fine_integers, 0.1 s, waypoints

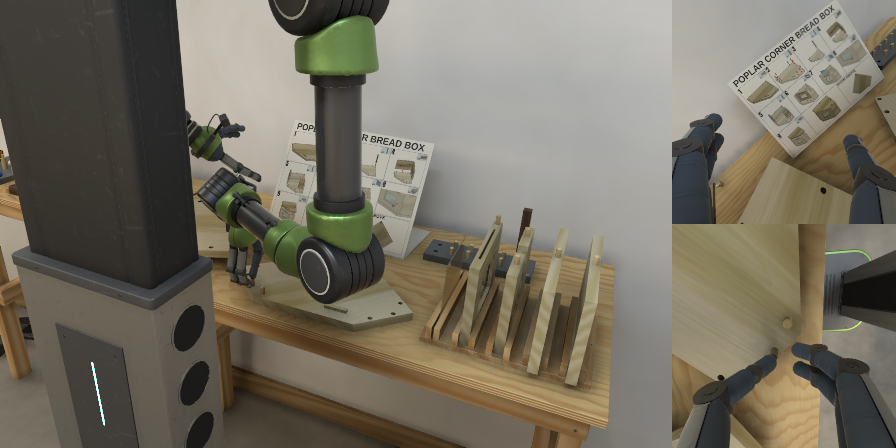R 283 62 37, 3 1 -100, -100 -3 -3, 16, tips 0 -17 144, 12 17 146, -12 17 146. L 500 205 233, 86 -33 -40, -50 -67 -54, 126, tips 0 75 145, 12 -74 147, -12 -74 147. Base. Camera -595 -559 654, 82 39 -42, 44 -90 2
28252,6156,3724,-22363,21698,-196,1633,0,-1675,14369,1151,1659,14640,-1152,1676,14636,49997,20510,23281,-22055,11943,-16370,12610,0,7518,14543,1151,-7408,14654,-1152,-7408,14653,0,0,0

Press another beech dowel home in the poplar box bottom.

27801,5964,4746,-22568,21859,28,1788,0,-1827,14592,1152,1552,14595,-1151,1654,14654,50099,20648,23240,-22065,11942,-16370,12610,0,7519,14542,1151,-7410,14652,-1151,-7410,14652,12,-28,-2
